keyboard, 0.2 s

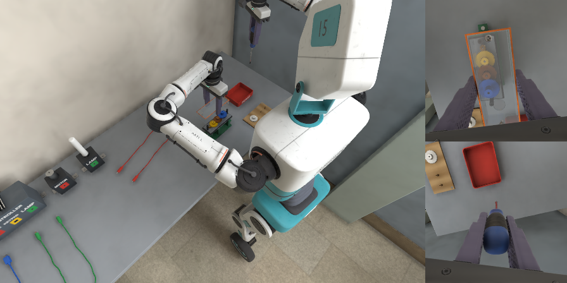R 181 707 1001, 1 100 0, -40 0 92, 29. L -12 839 701, 0 100 0, -71 0 70, 58. Base. Camera 1006, -1 85 53, 100 2 0

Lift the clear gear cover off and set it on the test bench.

R> x29 L> a37 r3 w17 x4
